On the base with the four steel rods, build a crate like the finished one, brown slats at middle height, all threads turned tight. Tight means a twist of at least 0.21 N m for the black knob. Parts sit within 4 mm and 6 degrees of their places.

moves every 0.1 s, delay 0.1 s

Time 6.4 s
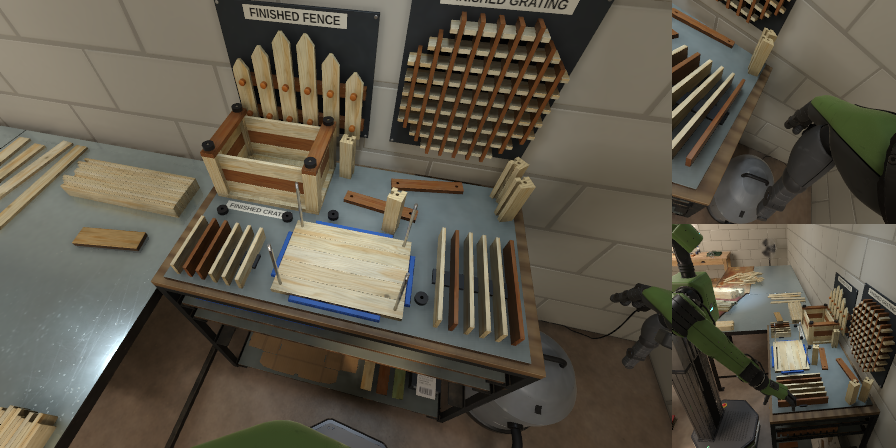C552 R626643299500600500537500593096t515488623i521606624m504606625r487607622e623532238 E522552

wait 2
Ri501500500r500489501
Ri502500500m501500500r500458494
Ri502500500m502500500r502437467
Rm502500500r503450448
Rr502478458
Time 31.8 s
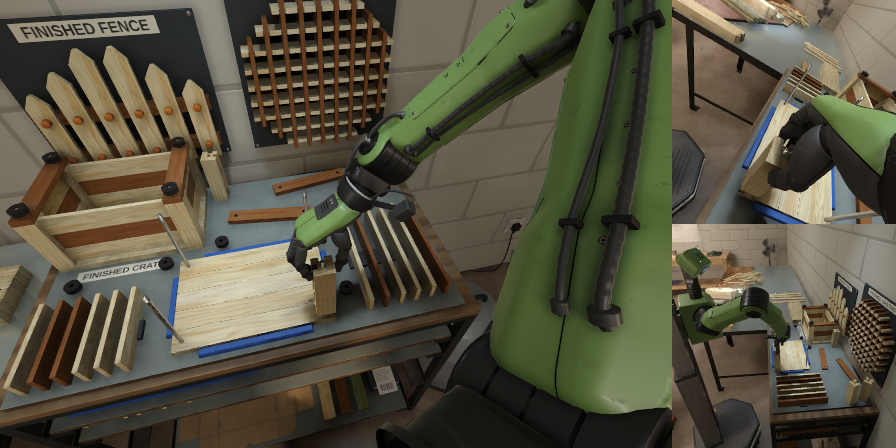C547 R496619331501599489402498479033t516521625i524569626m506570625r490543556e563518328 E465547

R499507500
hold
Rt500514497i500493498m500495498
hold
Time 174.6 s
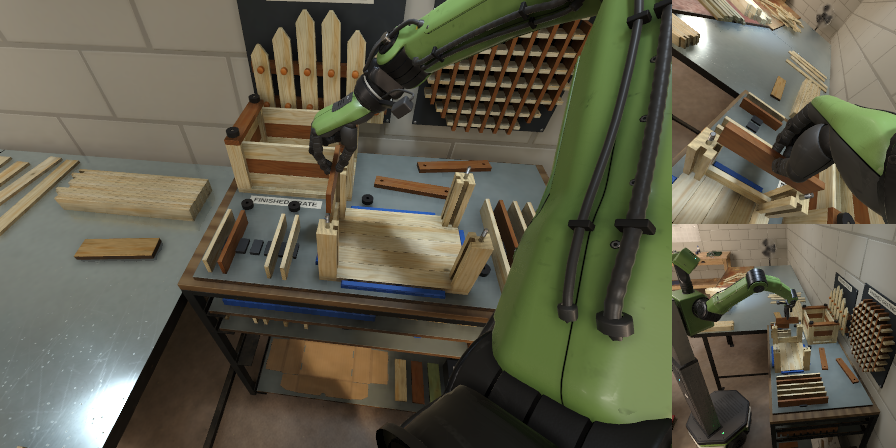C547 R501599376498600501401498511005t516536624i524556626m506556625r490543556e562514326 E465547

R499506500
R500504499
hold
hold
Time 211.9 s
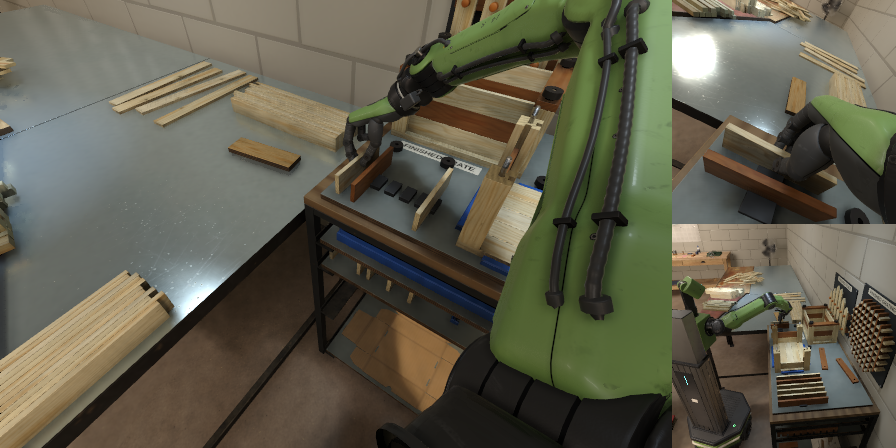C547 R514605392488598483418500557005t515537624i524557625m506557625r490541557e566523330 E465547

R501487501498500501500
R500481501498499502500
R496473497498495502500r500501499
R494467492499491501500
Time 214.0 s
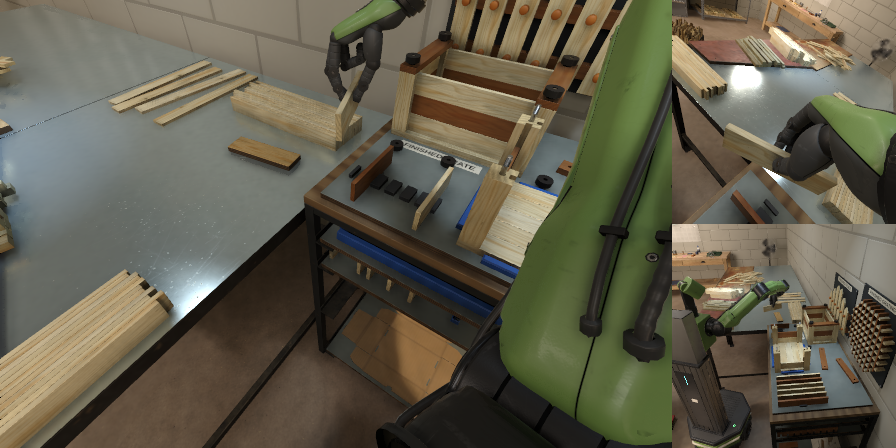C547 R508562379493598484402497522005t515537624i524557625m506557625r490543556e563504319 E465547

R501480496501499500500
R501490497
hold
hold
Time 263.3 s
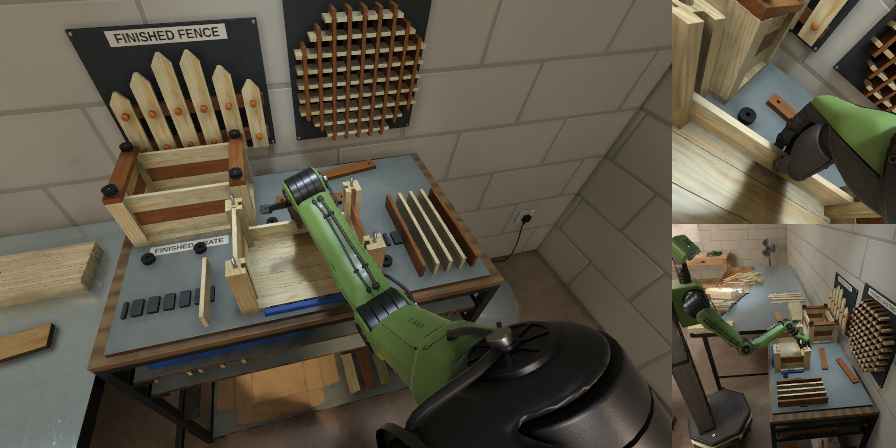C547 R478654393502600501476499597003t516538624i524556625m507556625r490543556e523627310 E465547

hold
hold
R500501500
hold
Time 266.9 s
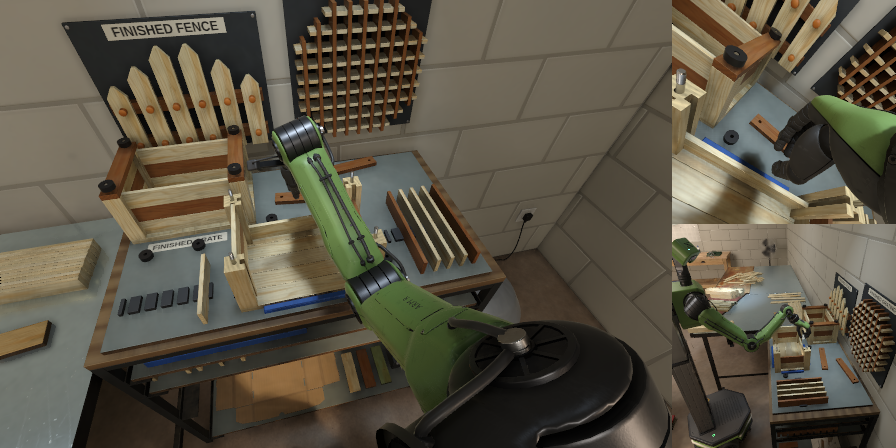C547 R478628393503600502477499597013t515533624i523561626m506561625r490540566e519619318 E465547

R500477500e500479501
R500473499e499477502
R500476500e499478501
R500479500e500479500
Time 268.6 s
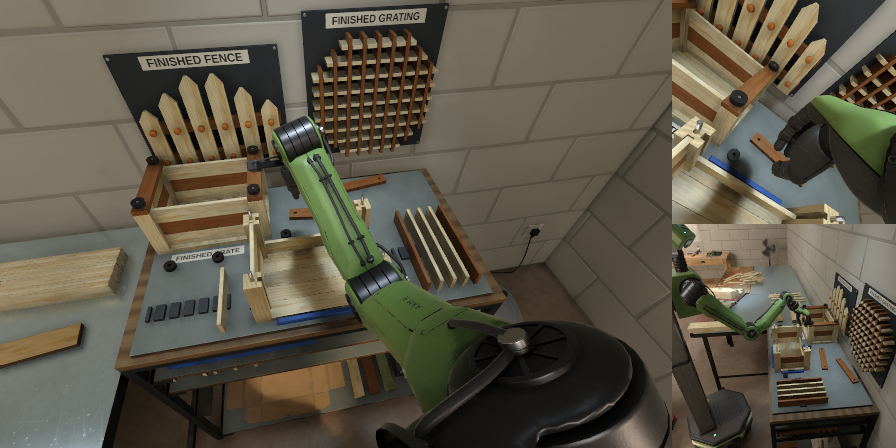C547 R477628393503600502477499597013t515533624i523561626m506561625r490540566e517619318 E465547

B500500524
hold
R503500500
hold
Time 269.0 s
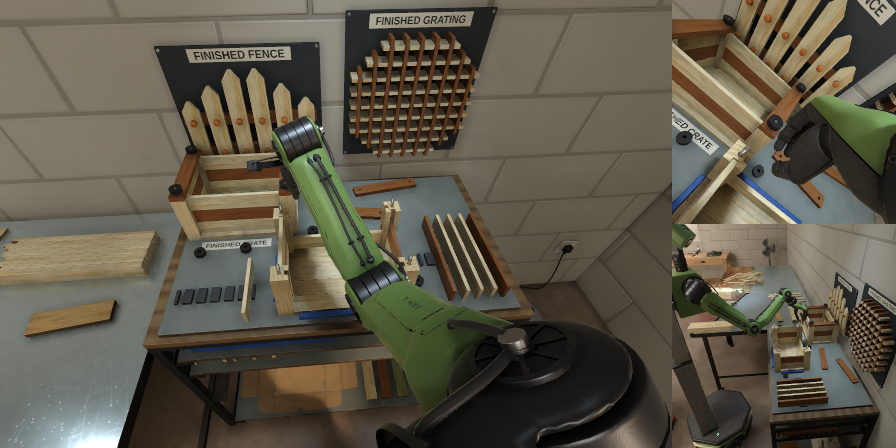C547 R478628393503600502477499597013t515533624i523561626m506561625r490540566e519619318 E465547

hold
hold
hold
hold
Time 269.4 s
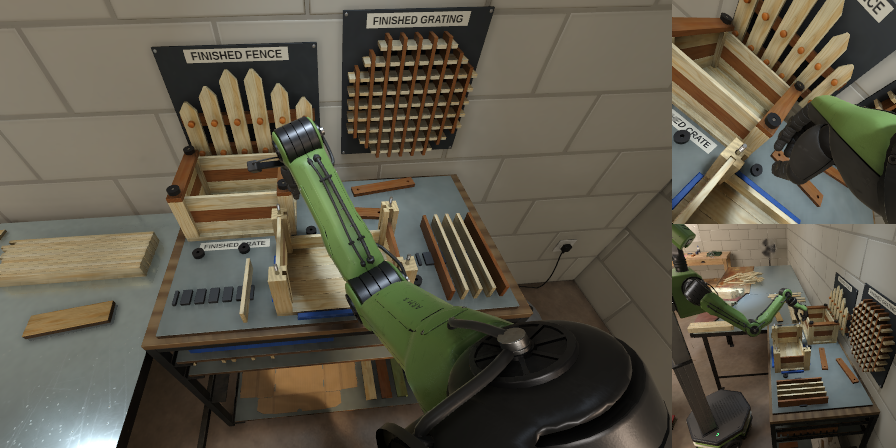C547 R478628393503600502477499597013t515533624i523561626m506561625r490540566e519619318 E465547

R506502499498503500500
R511504498496506499500
R515506497494508499500
R519507496493510498500
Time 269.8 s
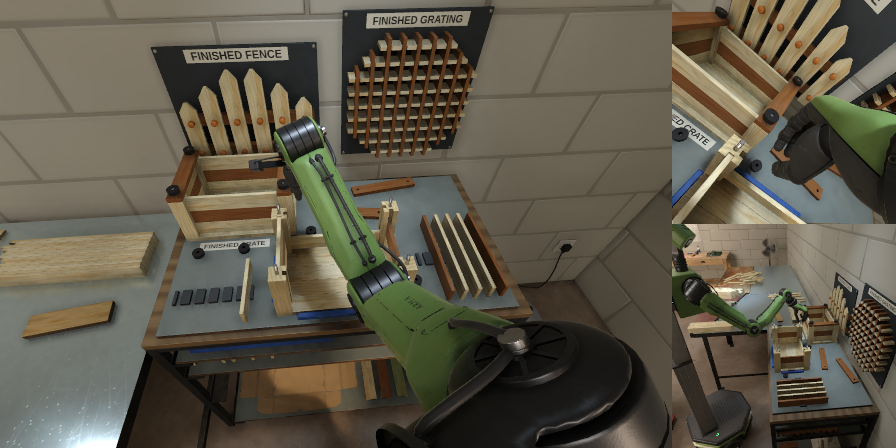C547 R481630392504600498482503598013t515533624i523561626m506561625r490540566e521619319 E465547

R524507496491513498500
R527506496491515498500
R529504497493517498500
R530503497494517498500
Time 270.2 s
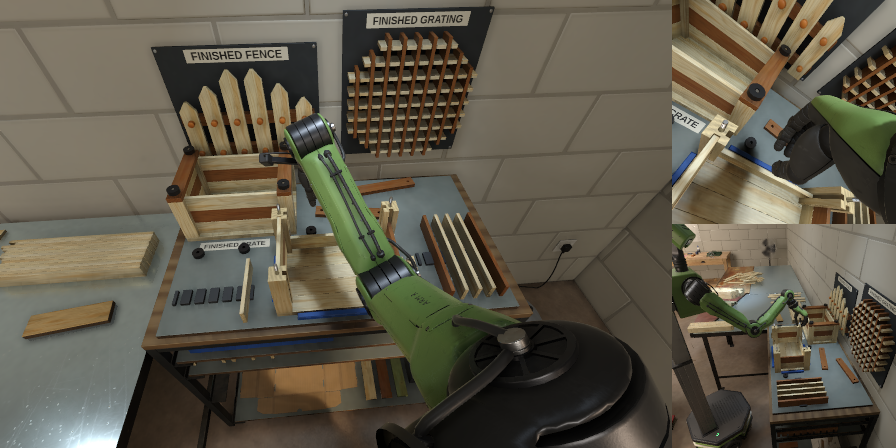C547 R491632390504599485502515599013t515533624i523561626m506561625r490540566e526618321 E465547

R530500499495517498500
R531498501497518498500
R531496504499518499500
R532494506501518499500
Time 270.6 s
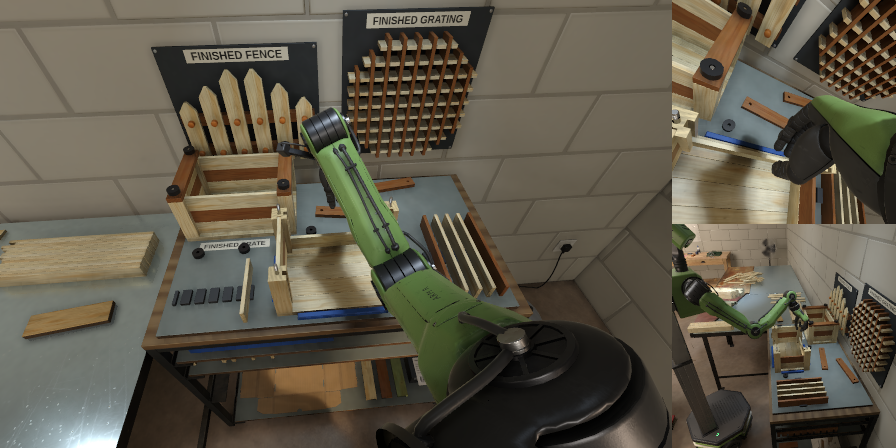C547 R504632390501598478529520594013t515533624i523561626m506561625r490540566e532616323 E465547

R533492508504517499500
R534491509505517499500
R534492510506517499500
R535493511506517499500
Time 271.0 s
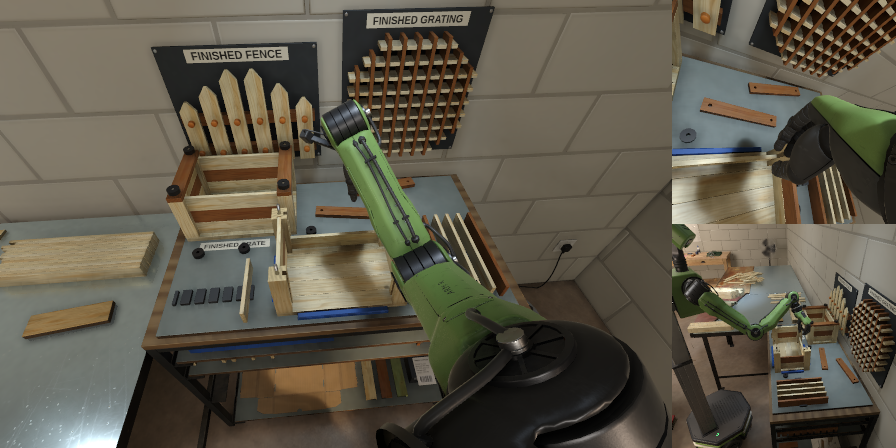C547 R517629394497599484552515584013t515533624i523561626m506561625r490540566e541613325 E465547

R537496510505517499500
R538499507504518498500
R538503504503518498500
R538506502502518497500
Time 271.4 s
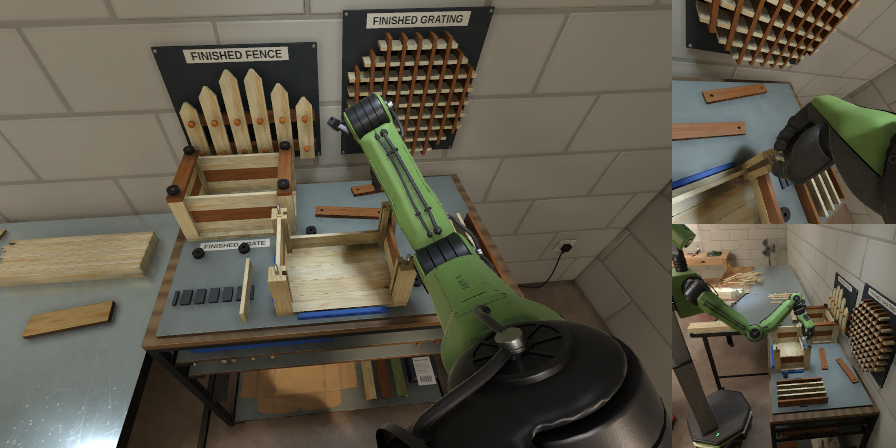C547 R533628398496600492573508568013t515533624i523561626m506561625r490540566e550610326 E465547

R538511500500518497500
R536516498499518497500
R535522494499518497500
R534527491499517496500
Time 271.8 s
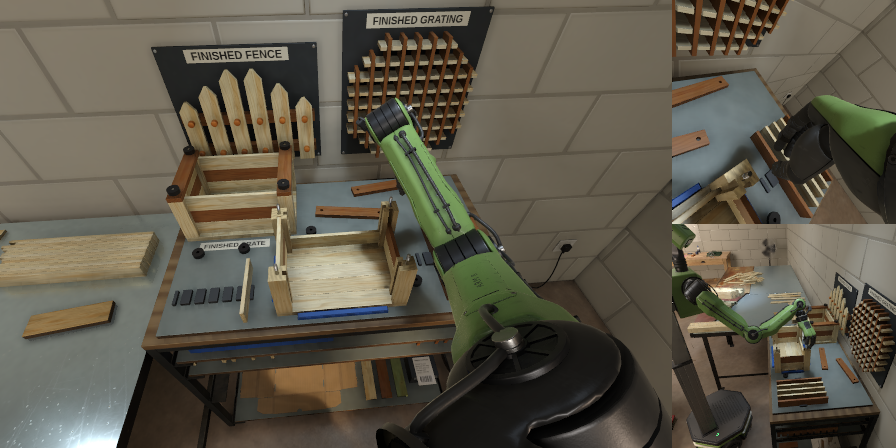C547 R547633398498600492587506549013t515533624i523561626m506561625r490540566e555609326 E465547

R532533487498517496500
R531537484497517496500
R528540482497515496500
R525541482497513496500
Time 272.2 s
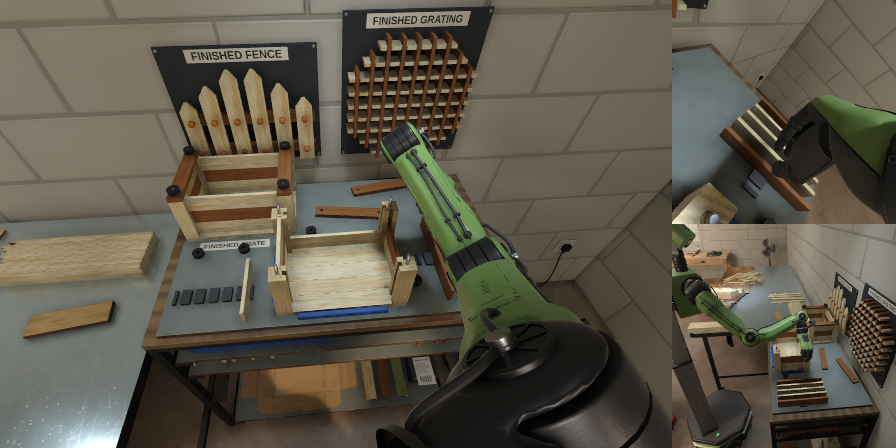C547 R562648393502599489597501522013t515533624i523561626m506561625r490540566e560611321 E465547

R519539484498510497500
R513533488498507498500
R507525493
R502518497500501500500
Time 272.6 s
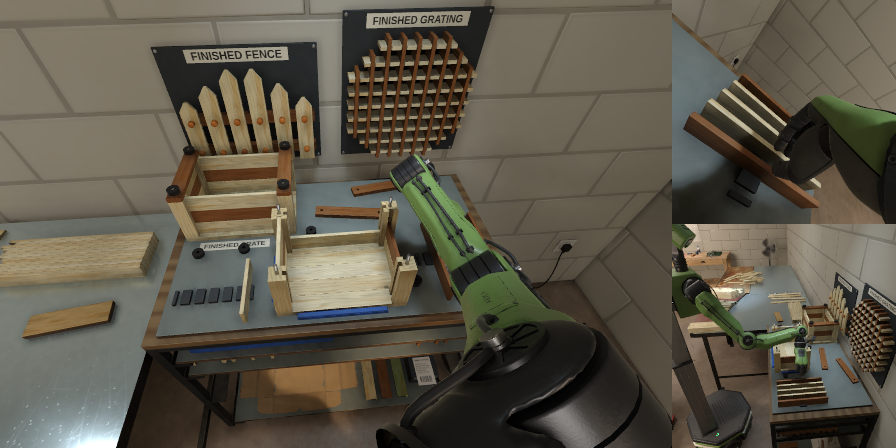C547 R569663387503599486599498510013t515533624i523561626m506561625r490540566e561614319 E465547

R500512499
R500508500
R500504500500500500500
hold
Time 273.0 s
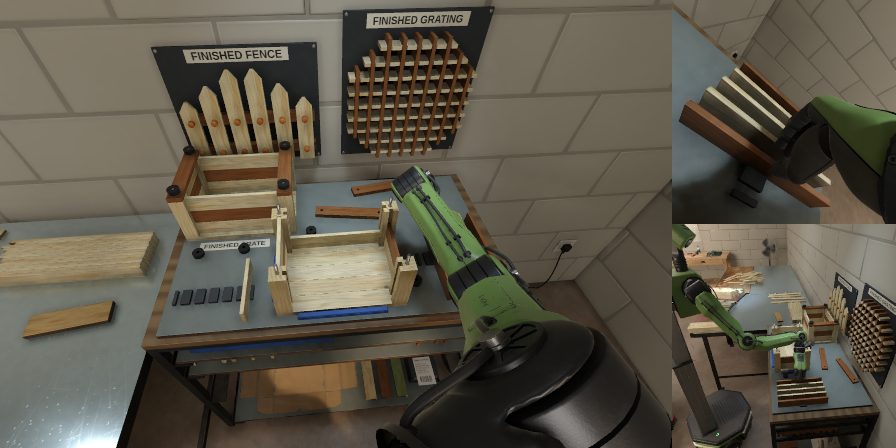C547 R570669386503599486600499509013t515533624i523561626m506561625r490540566e560615318 E465547

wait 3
R500499500
R499499500
R499499500
hold
hold
R499503500
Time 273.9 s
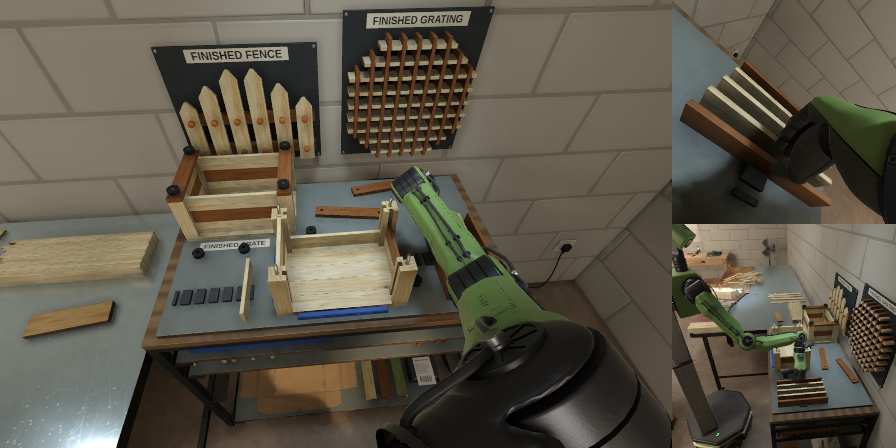C547 R570669386503599486600499509013t515533624i523561626m506561625r490540566e560615318 E465547

R499507499501500500500
R499509499
R499508499500500501500
R499508500
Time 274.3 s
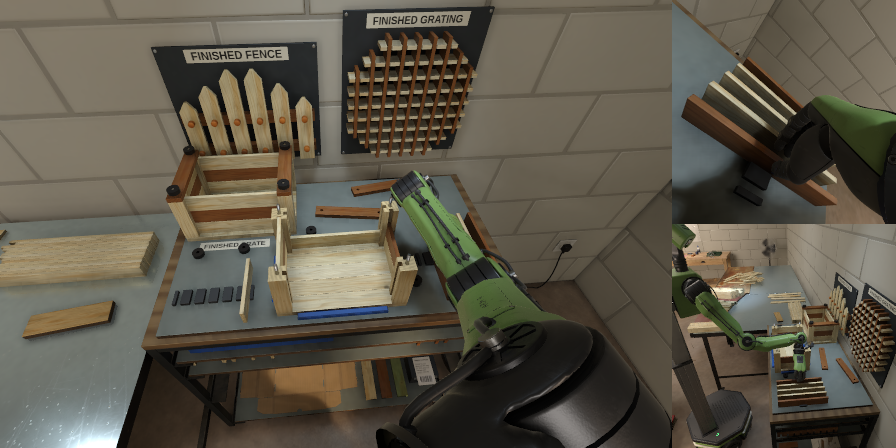C547 R570672386502599486600499509013t515533624i523561626m506561625r490540566e559616318 E465547

R500508500
R500505500
hold
hold
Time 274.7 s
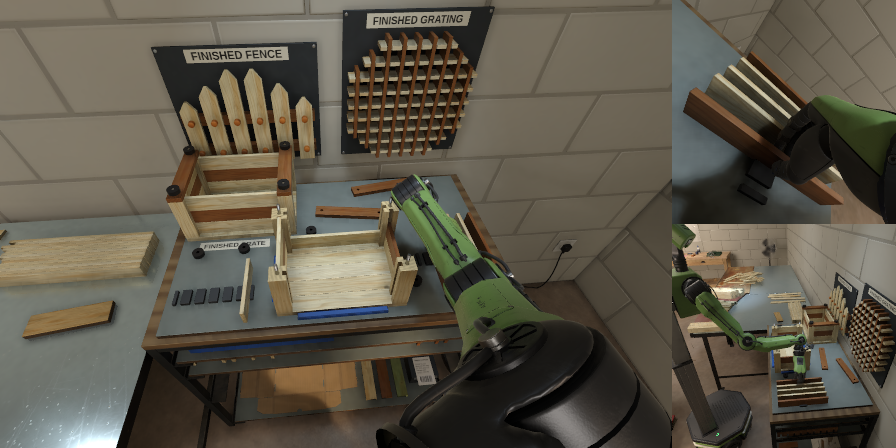C547 R570674386501599486600500509013t515533624i523561626m506561625r490540566e559617317 E465547

Rt500505500i500495500m500496500
Rt500506500m500495500
Ri500494500m500495500
Rt500501500i500498500m500499500
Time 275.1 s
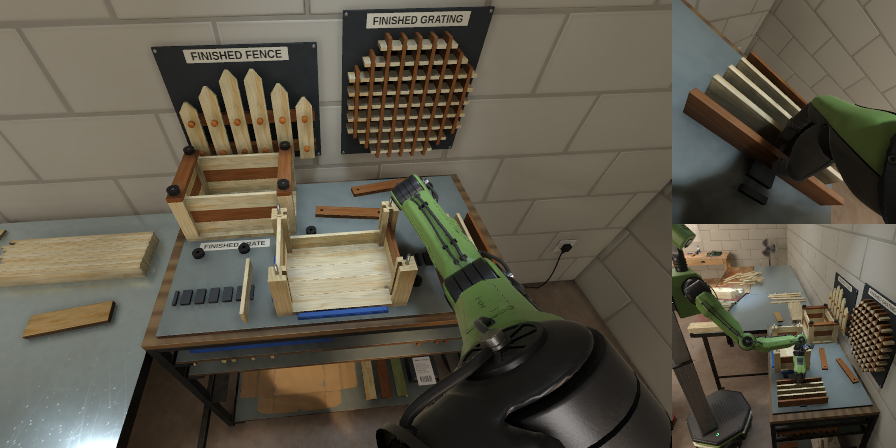C547 R570674386501599486600500509007t515536625i524558626m506558626r490540566e559616317 E465547

Rt501506498i500497499m500498499
Rt501511496i499495498m500496498r500500497
Rt502514495i499494497m500495497
Rr500500497
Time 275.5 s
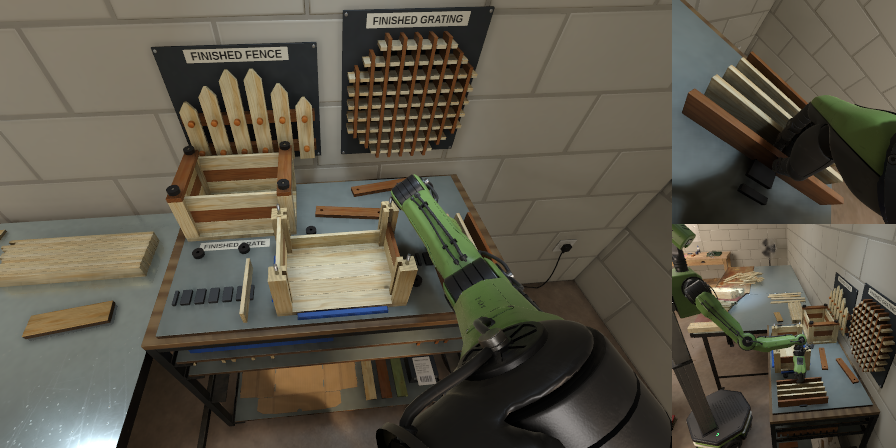C547 R570674386501599486600500509005t515537624i524557626m506557625r490540564e559616317 E465547

Rt501513496i498493497m499494497r500500497
hold
Rr500500497
hold
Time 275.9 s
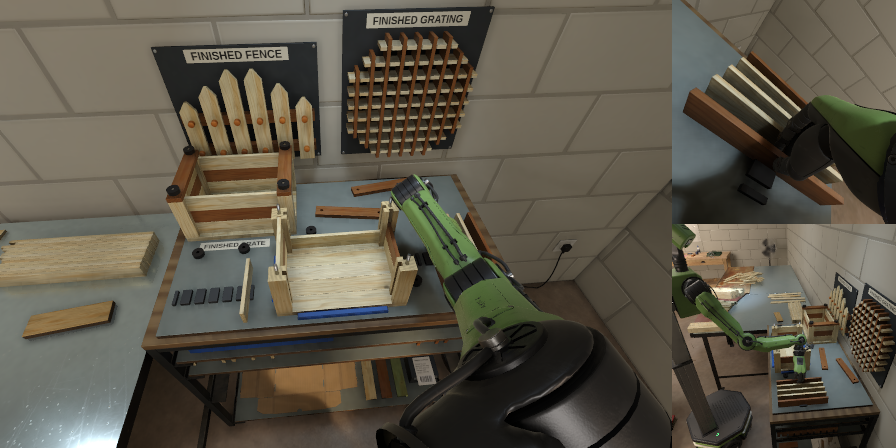C547 R570674386501599486600500509005t515538624i523557625m506558625r490540561e559617317 E465547

R499497500r500501497
R499495500
R500493500
R500491500r500501498
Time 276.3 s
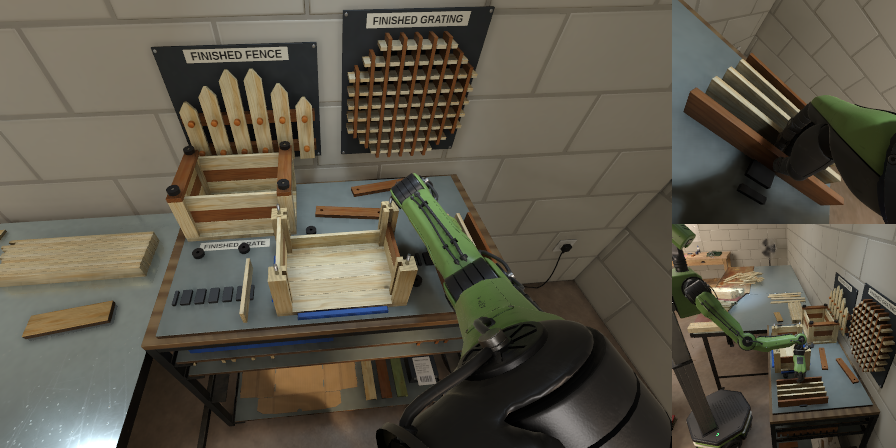C547 R570673386501599486600500509005t515538624i523557625m506558625r490541558e559616318 E465547

R500484501499500499500
R499477501499500499500
R499470500499500498500
R500466500499500498500
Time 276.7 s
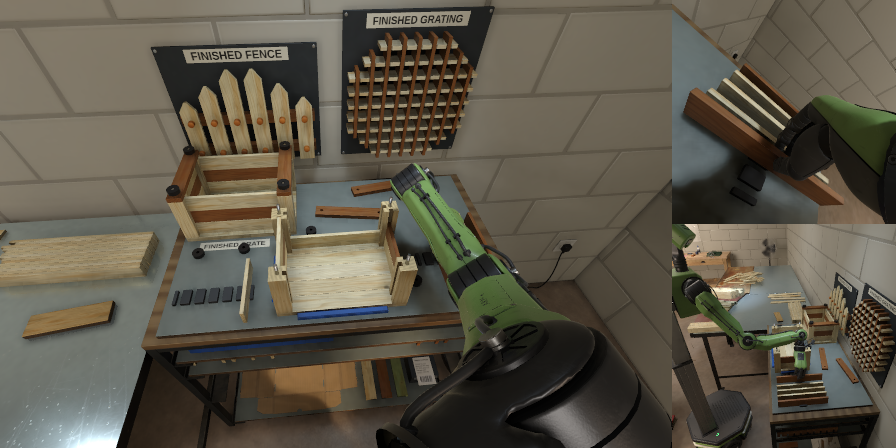C547 R569665386503599485600498509005t515538624i523557625m506558625r490542556e560615318 E465547

R500470500499500498500
R500478499
R500488499
hold
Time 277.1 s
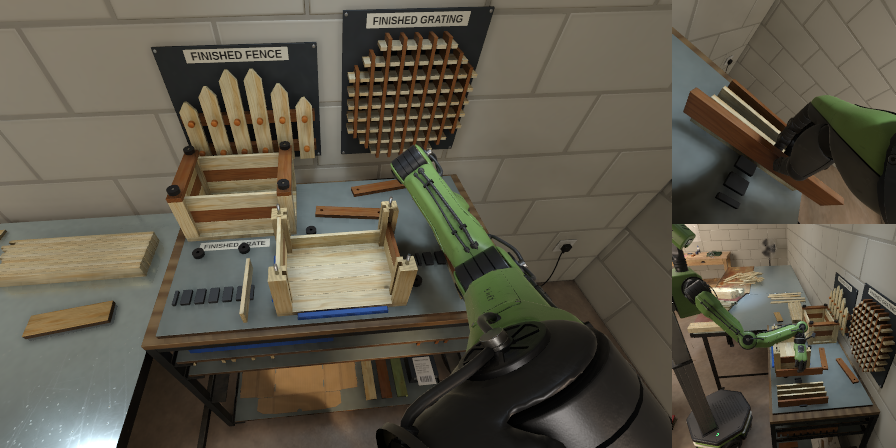C547 R570654386505599484599496509005t515538624i523557625m506558625r490542556e563612320 E465547

hold
hold
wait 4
R496495503500496501500
R491489506500493502500
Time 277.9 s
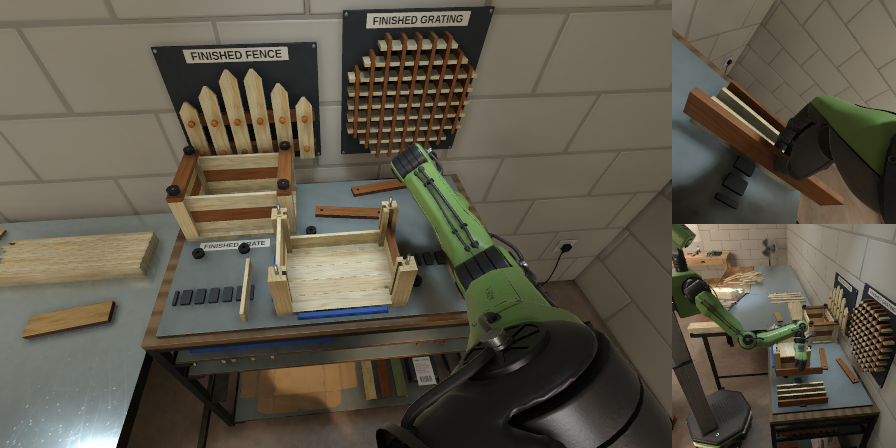C547 R569653387505599484599496511005t515538624i523557625m506558625r490542556e562612320 E465547

R485481510500490503500
R480475512500486503500
R477471514501483504500
R475469514501482504500
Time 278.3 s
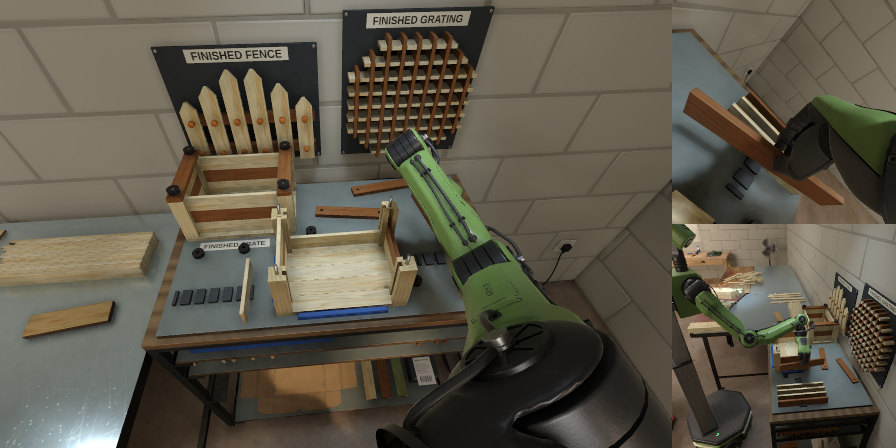C547 R563645391504599485596500527005t515538624i523557625m506558625r490542556e561611322 E465547

R474468513501482503500
R474469511501482503500
R474470510501481502500
R473472507501481502500
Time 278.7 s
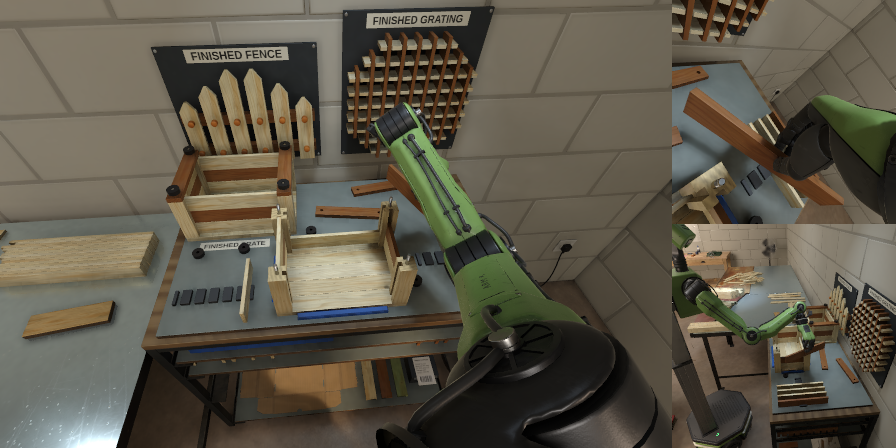C547 R550630397503599488583504555005t515538624i523557625m506558625r490542556e557608326 E465547

R473476504500482501500
R473481502499482501500
R473489499497482500500
R473494496496481499500
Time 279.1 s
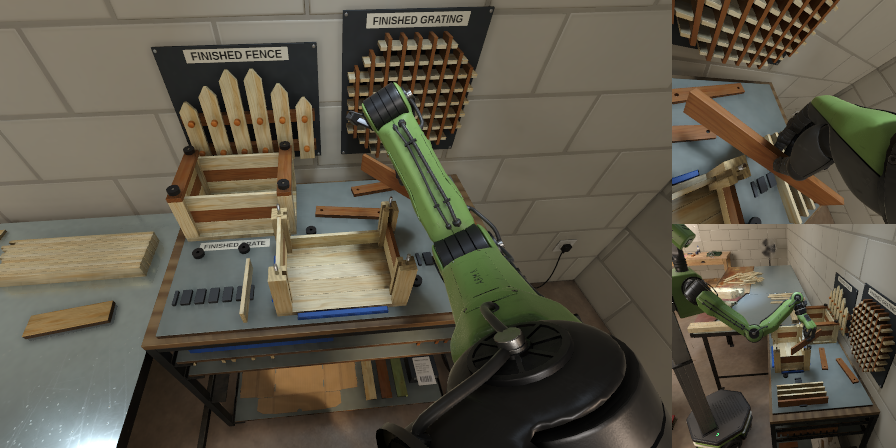C547 R539622398506599487565506576005t515538624i523557625m506558625r490542556e552607328 E465547

R473500494495482499500
R473504493495482499500
R472506493496482499500
R471505494497482499500
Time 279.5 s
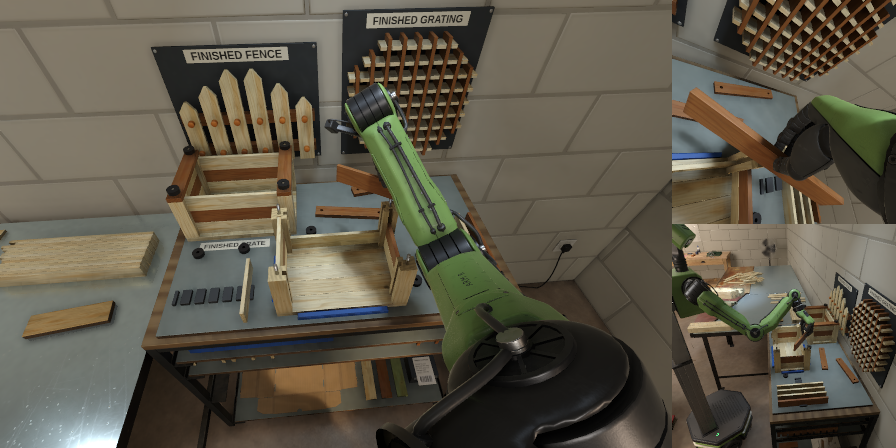C547 R528623395512598483543510590005t515538624i523557625m506558625r490542556e546610327 E465547

R469503496499482500500
R468501499501481501500
R467498500503481501500
R467497501504482501500
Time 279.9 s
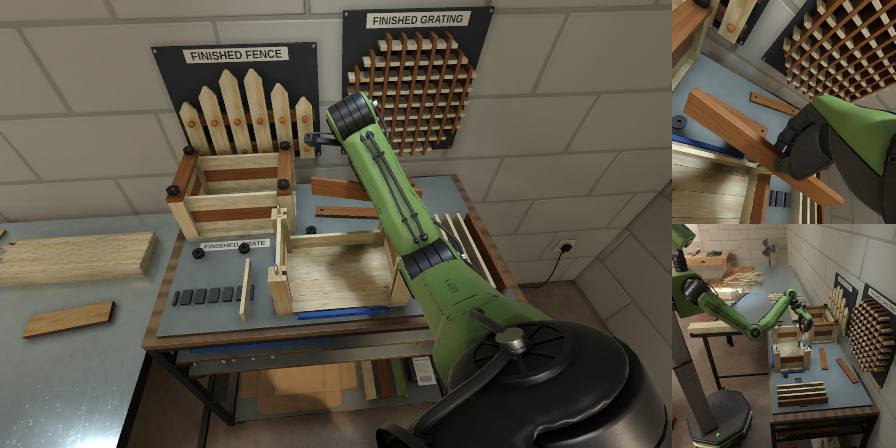C547 R515624394516598488516509598005t515538624i523557625m506558625r490542556e539614325 E465547

R467498501506483502500
R468502501506484502500
R477513500505488501500
R486522500503492501500
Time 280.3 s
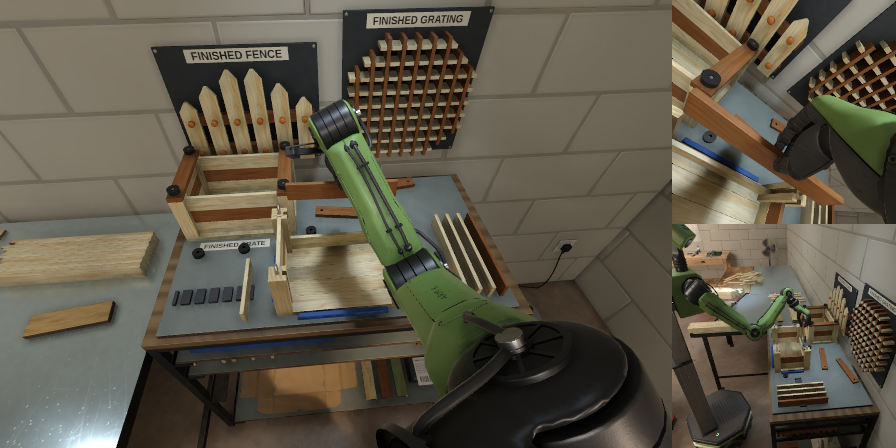C547 R503625395516599500494501600005t515538624i523557625m506558625r490542556e534618322 E465547

R493521500
R497515500
R499510500
R500508499
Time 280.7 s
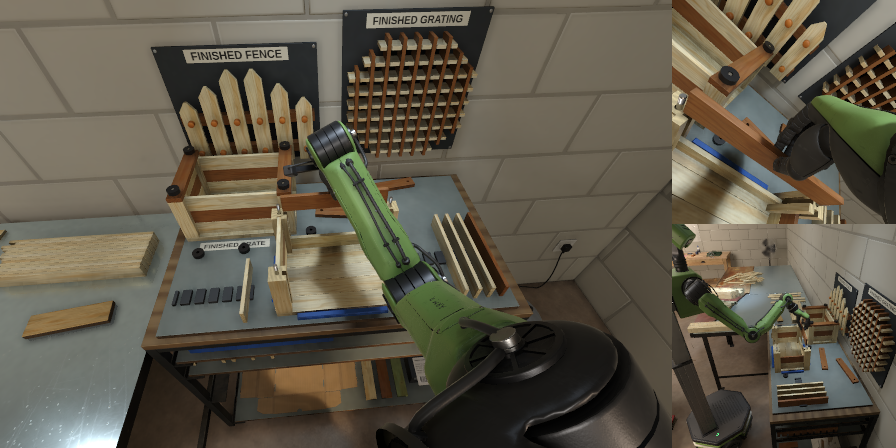C547 R501633395515599501490500600005t515538624i523557625m506558625r490542556e534621318 E465547

R500504499
hold
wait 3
R499499501
hold
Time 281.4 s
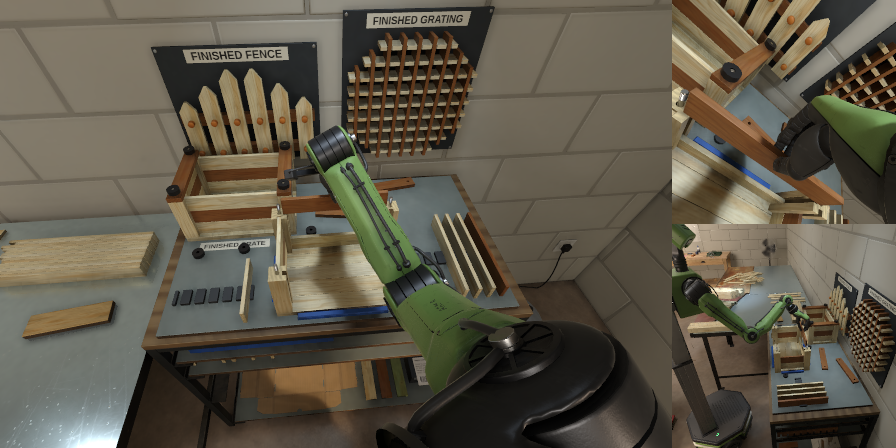C547 R501634395515599501490500600005t515538624i523557625m506558625r490542556e535621318 E465547

hold
hold
R501501501
R502502502
R502502501
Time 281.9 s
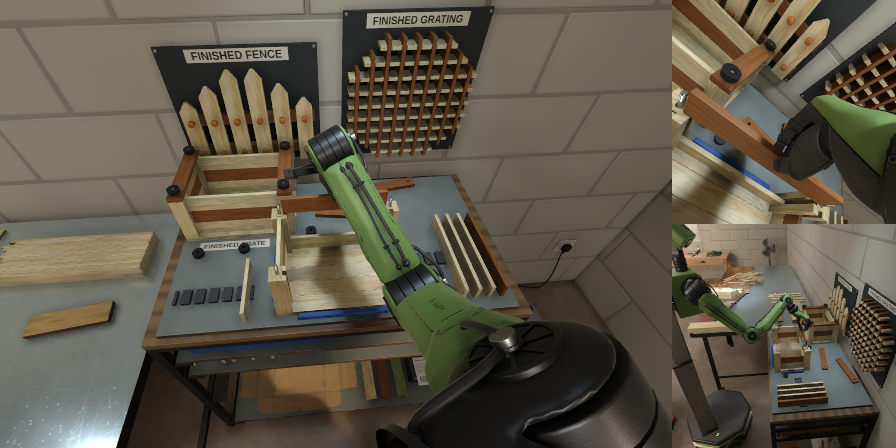C547 R501634395515599501490500600005t515538624i523557625m506558625r490542556e535621318 E465547

R501501501
R500503501
R500504501
R500504499t500512496i499493498m500493497r500501500
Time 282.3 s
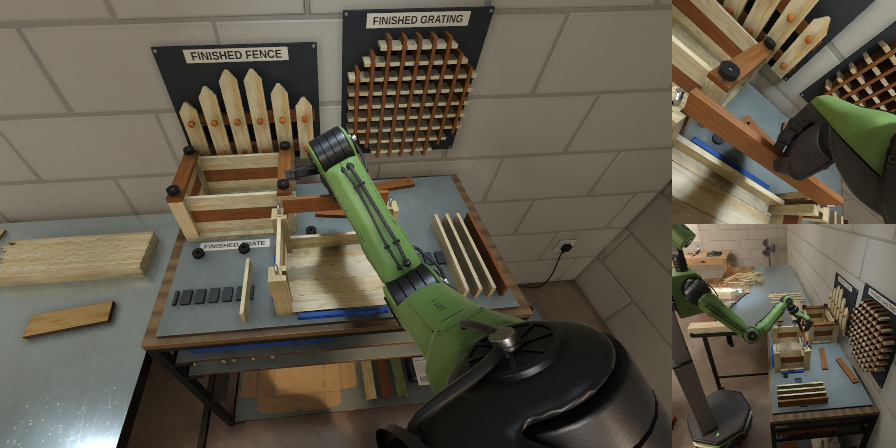C547 R501635396516599501491500600005t515538624i523557625m506558625r490542556e535621318 E465547

R500502498
R498500499
R497500500500500501500
R498501500
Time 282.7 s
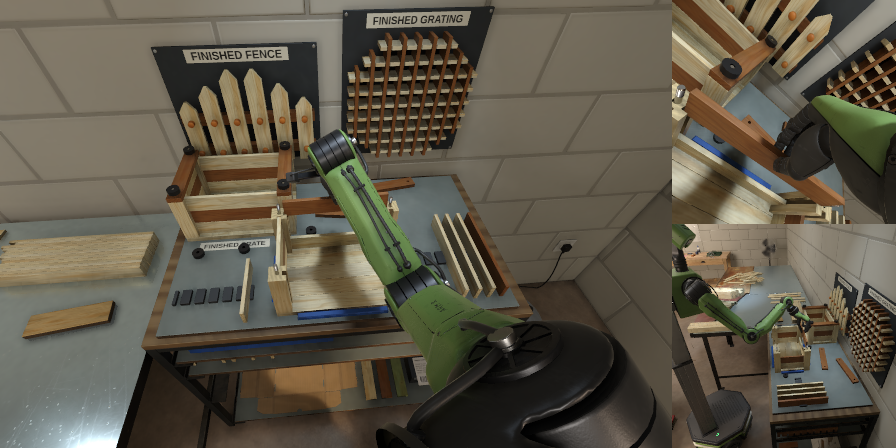C547 R501636396515599501490500600005t514537624i523557626m506557625r490543556e535621318 E465547

R500502498
R500503499
R500504501
R500503501
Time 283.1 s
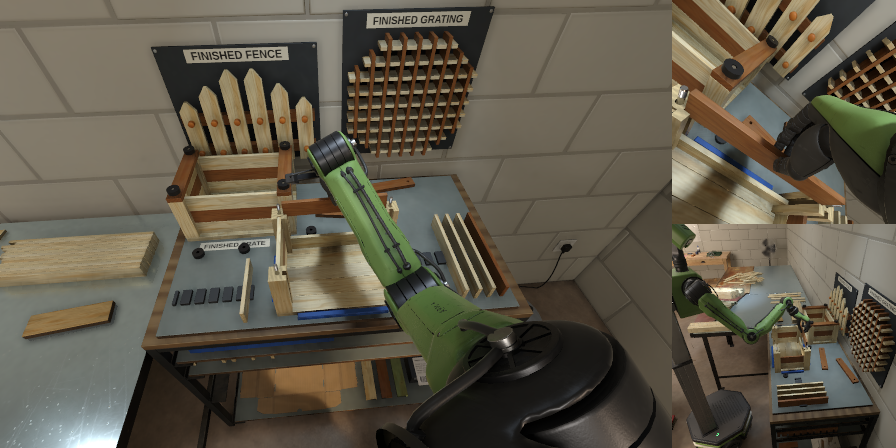C547 R501637396515599501491500600005t514537624i523557626m506557625r490543556e535622317 E465547

R501501499
R501500499
hold
hold
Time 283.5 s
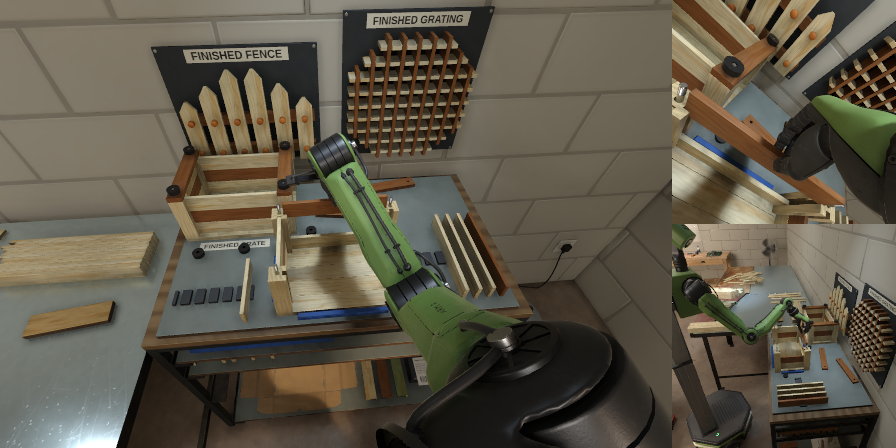C547 R501638396515599501491500600005t514537624i523557626m506557625r490543556e535622317 E465547

Rt502521492i498489496m500490495r500500501
Rt504531485i497483493m499485492
Rt504534483i497482492m499483491
Rr500500499
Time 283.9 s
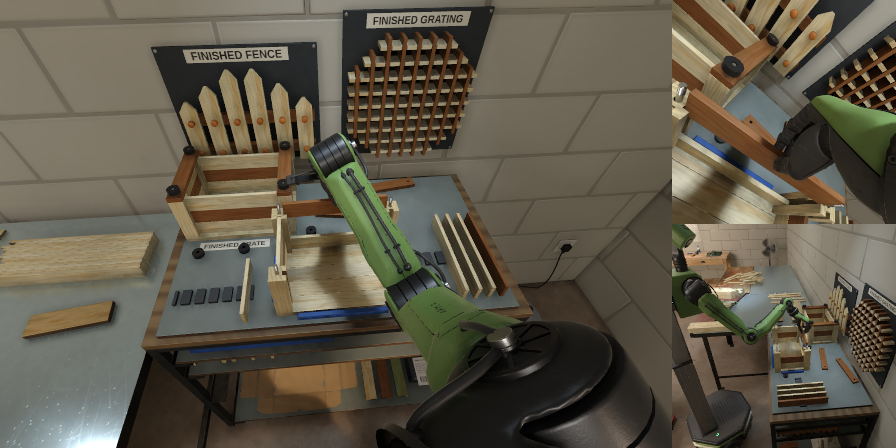C547 R501638396515599501491500600003t515538624i525556625m506557625r490543557e535622317 E465547

hold
hold
R499502499
R499508499e499508500
R499516499e499516500
